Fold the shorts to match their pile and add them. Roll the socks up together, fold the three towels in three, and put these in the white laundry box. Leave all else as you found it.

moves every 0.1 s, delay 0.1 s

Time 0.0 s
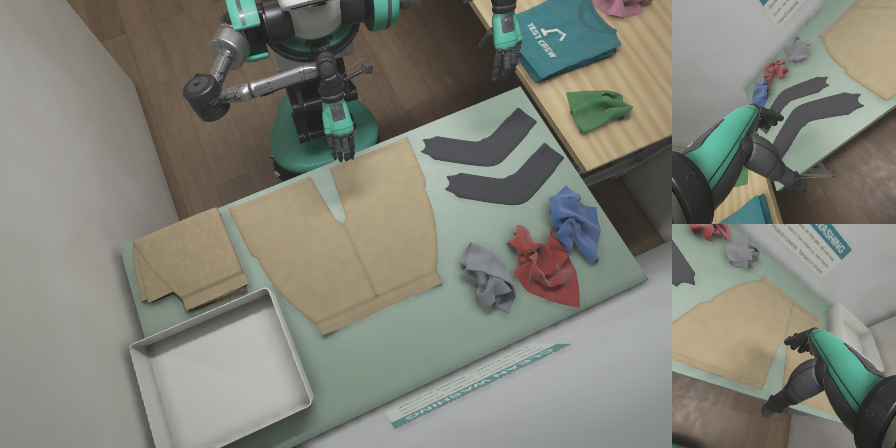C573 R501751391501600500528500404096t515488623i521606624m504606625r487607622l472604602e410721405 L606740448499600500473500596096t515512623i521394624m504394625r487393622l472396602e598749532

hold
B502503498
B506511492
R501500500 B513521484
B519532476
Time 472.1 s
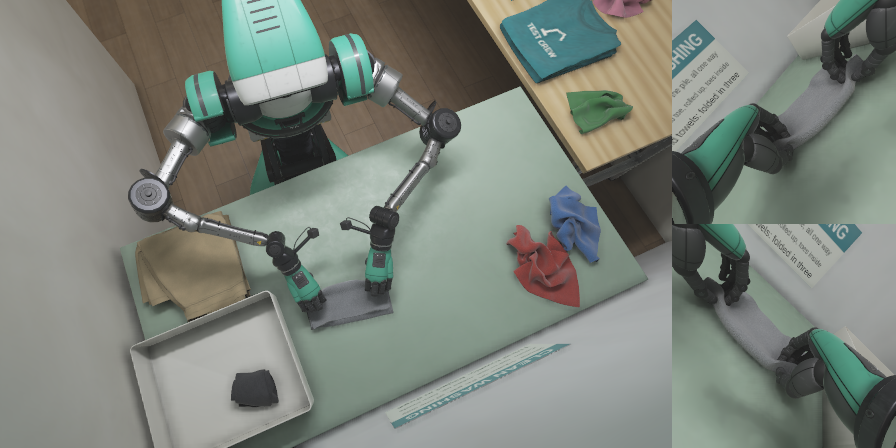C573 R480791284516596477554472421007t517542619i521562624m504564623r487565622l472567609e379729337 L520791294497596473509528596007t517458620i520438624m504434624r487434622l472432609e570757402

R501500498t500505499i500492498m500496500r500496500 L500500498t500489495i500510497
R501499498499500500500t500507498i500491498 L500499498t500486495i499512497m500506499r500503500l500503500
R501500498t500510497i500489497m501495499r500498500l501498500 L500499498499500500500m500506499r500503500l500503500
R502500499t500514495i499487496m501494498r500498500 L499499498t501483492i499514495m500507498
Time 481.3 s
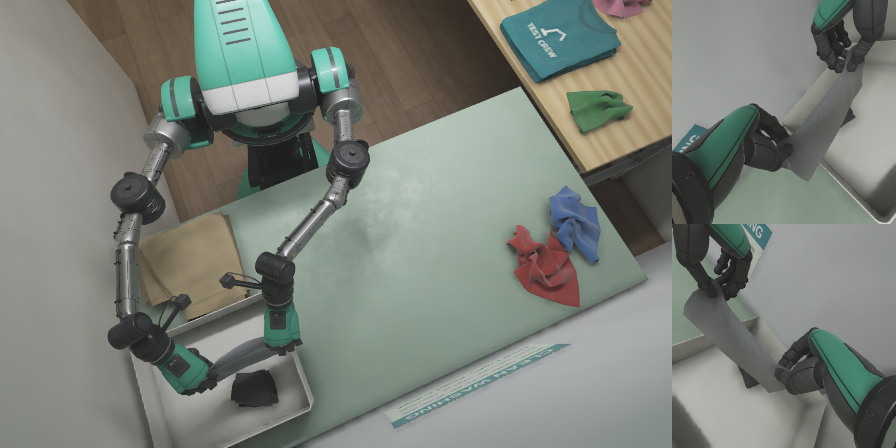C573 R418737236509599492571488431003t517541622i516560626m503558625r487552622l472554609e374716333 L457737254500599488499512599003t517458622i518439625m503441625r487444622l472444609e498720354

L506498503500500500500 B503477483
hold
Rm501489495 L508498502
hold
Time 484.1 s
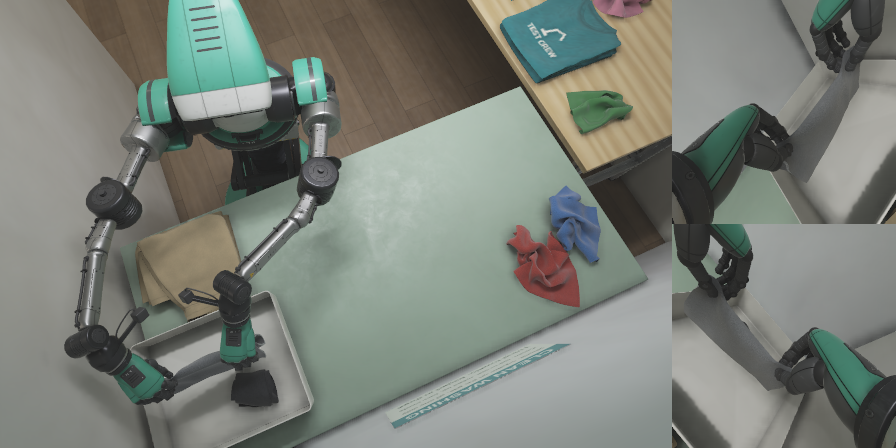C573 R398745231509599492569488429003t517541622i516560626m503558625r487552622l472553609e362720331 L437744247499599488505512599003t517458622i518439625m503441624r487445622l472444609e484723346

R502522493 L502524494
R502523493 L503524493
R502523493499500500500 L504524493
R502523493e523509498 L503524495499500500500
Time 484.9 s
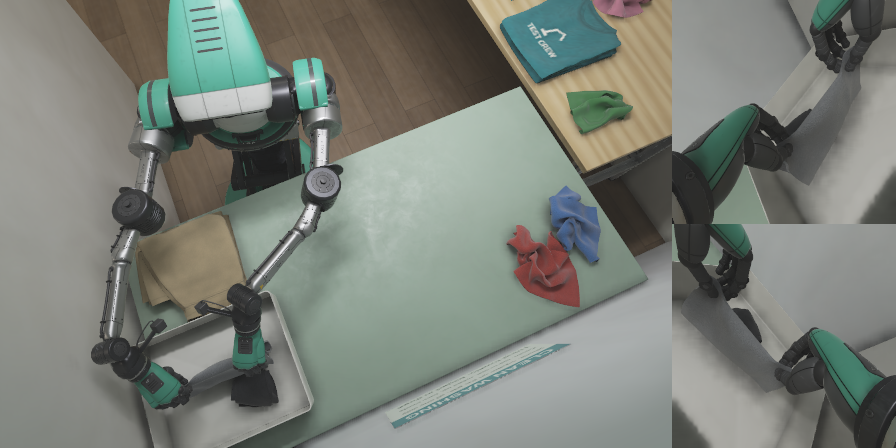C573 R400765226510599491570487430003t517541622i516560626m503558625r487552622l472553609e372729328 L439765242499599486504514599003t517458622i518439625m503441624r487445622l472444609e485733345

R497515505501500501500e474508503 L499515505
R497515507 L498515506501500500500
R498513507501500501500 L499514506502499500500
R497511507501500501500 L498512507503500500500
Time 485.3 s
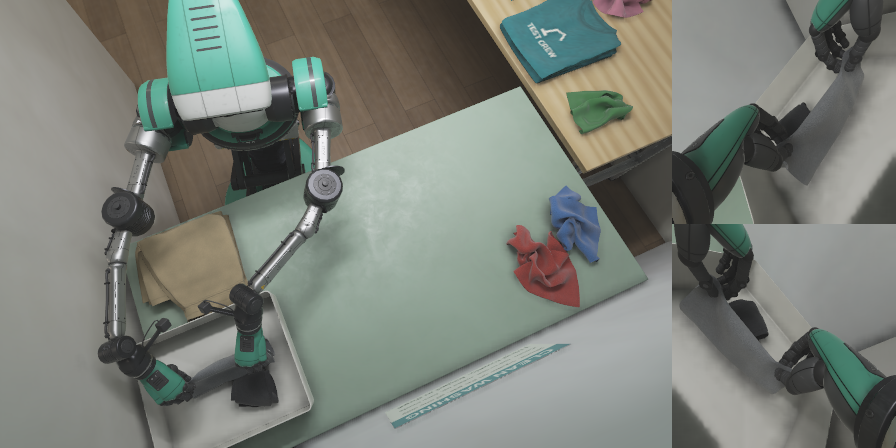C573 R399772227509599492570488430003t517541622i516560626m503558625r487552622l472553609e363732329 L439772243499599487504513599003t517458622i518439625m503441624r487445622l472444609e487736345

R496510510502500502500 L497510509503500500500
R495509511502500502500 L496509511e506500499
R495509512502500502500 L496508511502500499500e506500501
R495509512502500502500 L496508511503500500500
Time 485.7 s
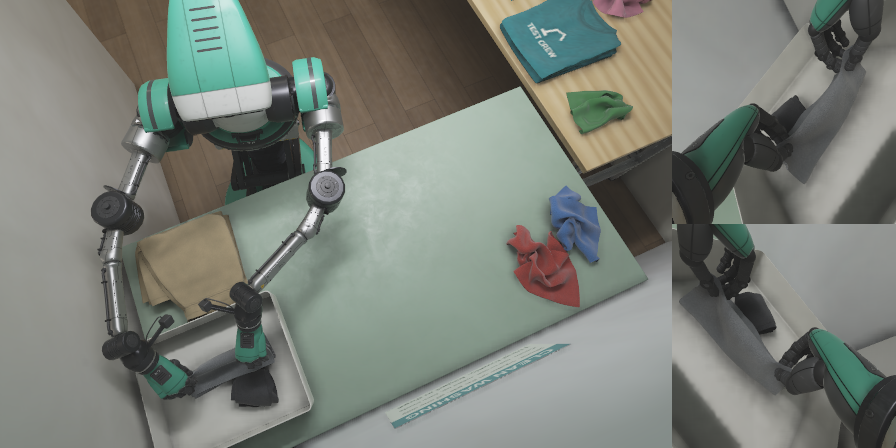C573 R398776230506600493571491430003t517541622i516560626m503558625r487552622l472553609e355734330 L437777247499600491504509599003t517458622i518439625m503441624r487445622l472444609e488738345

R495508512502500501500 L496508511503500500500
R495508512502500501500 L496508511503500500500
R495508512503500502500 L496508511503500500500
R495509512503500503500t503529485 L496509511504500500500t502474487r500502500
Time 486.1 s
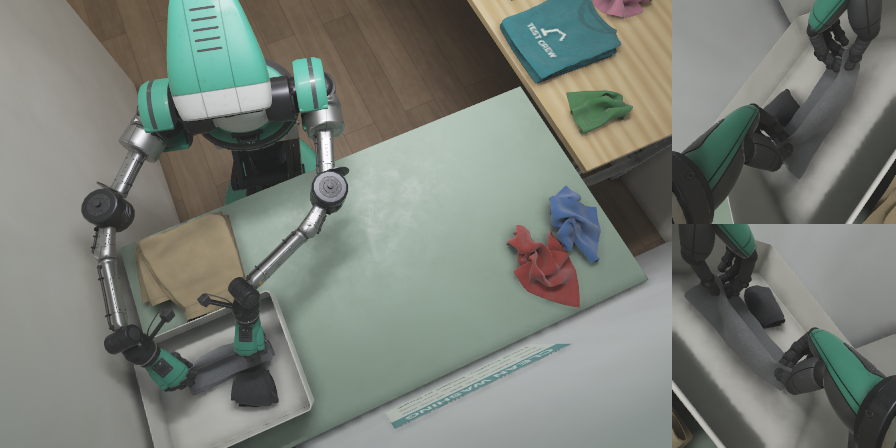C573 R396780235504600496571494430003t517541623i516560626m503558625r487552622l472553609e348735332 L435780251500600494504506600003t517458622i518439625m503441624r487445622l472444609e490739345

R495509512503499503500 L496509511504501500500
R495508511503499503500 L496508511504501499500m501509497l500501500
R495507511503499503500 L496507511504501499500i502521492
R496506510503499503500 L496506510504501500500
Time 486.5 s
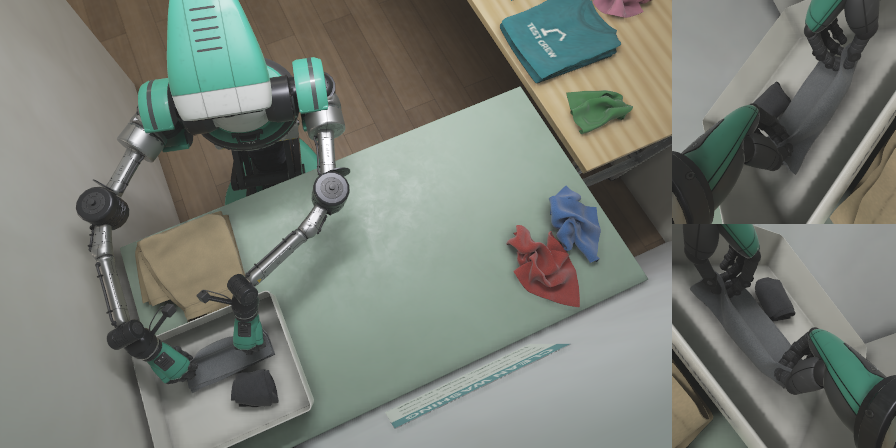C573 R394784240501600500572499430003t517541623i516560626m503558625r487552622l472553609e345736333 L434784256500600499505501600002t517458622i518439625m504441625r487445622l472444610e491741346

R496506509503499502500r500499500 L496506509504501500500t502473486r501502500
R497505508502499502500 L497505508503501500500i497521492m500510496l500501500
R497505508502499502500 L497505507503502500500
R497504507502499503500 L498504506
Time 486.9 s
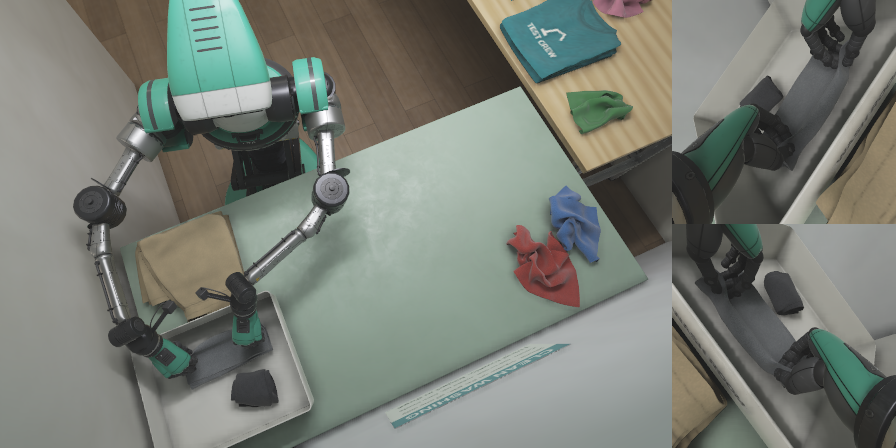C573 R393787243498600503572503431003t517541623i516560626m503557625r487551622l472553609e342736334 L432787259500600504506496600003t520459622i523440625m504441625r487446622l472445609e491742346

L499502503502501500500t501471485i500522491r500502499
Lm501509496l501501500
L500500500
Lr500501500
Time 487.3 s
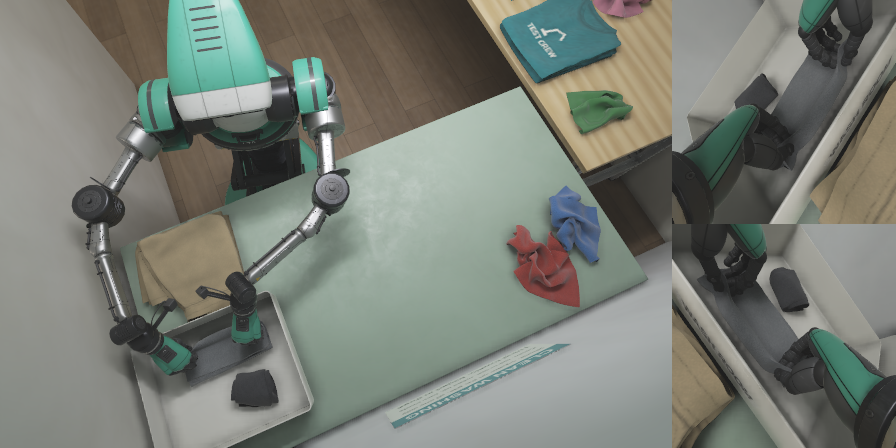C573 R392788245495600504573507432003t517541623i516560626m503557625r487551622l472553609e342736335 L431788261500600507508493599002t519459623i521440626m503443625r488448622l472446610e491742346

Rt502529485i504479492 Lt501472485
Rt501521491i504482494m501493497r500502500l500503500 Lt499480491i499517494m501506497r500498500l499498500
R500500501t498505498i503492497m501499499r500507500l500506500 L500499501t497496498i500507498m501500499r500494500l500495500
R500500501t496494501i502500499m501504500r500510500l500510500 Lt496507501i500500499m501496500r500492499l498491500
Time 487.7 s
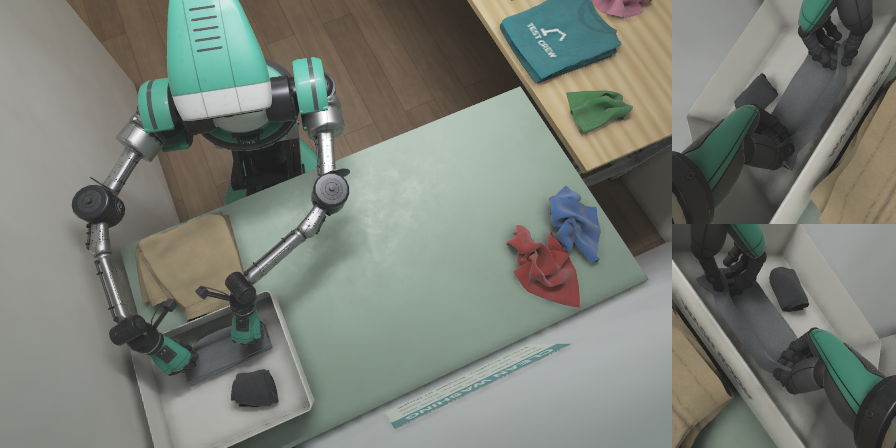C573 R392788245495600505573507432004t519540623i519560626m504557625r487552622l472554609e342736335 L431788261500600507508493599003t519459623i521440626m504442625r487446622l472445609e490742346

Rt496492501i502501499m500504500l500507500 Lt496509501i500499499r500493500l500494500
Rt496493501i501502500m500504500r500505500l500505500 L500500500t495508501m500497500l500495500
Rt497495500i501501500m500501500 Lt496505501i500499500m500499500
Rt499499500i500501500 Lt497503501
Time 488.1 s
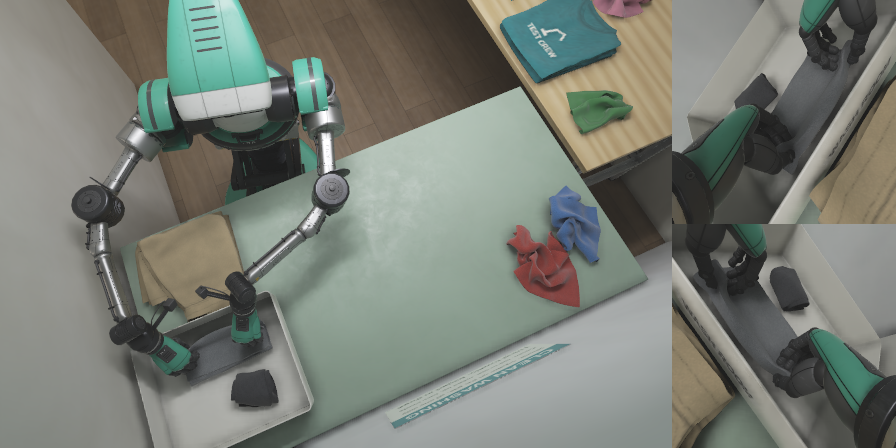C573 R391788245495600505573507432015t515532624i521561625m504562625r487562622l472563609e342736335 L431788261500600507508493599015t515469624i521439625m504438625r487439622l472437609e491742346

Rt500501500 Lt500499500
L500499501t501498500
R500499501t501498500i500503500m500504500r500503500l500504500 Lt502501499i500497500m500497500r500497500l500496500
R500498501t501496500i500504500m500505500r500505500l500505500 L500498501t501503500i500495500m500495500r500495500l500495500
R499498502i500504500 Lm500496500
R500497502t500498500 L499498502t500502500
